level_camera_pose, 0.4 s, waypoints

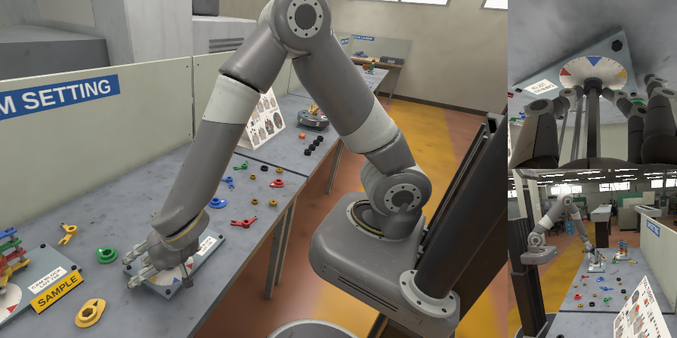R -173 586 512, -25 87 43, -87 0 -49, 31, tips 0 -28 175, 30 98 176, 0 27 178, -30 98 176. Base. Camera 1482, 4 50 87, 100 -9 0
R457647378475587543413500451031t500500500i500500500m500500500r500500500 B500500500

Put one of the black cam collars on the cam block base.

R457648378475587543413500451036t500497500m500503500
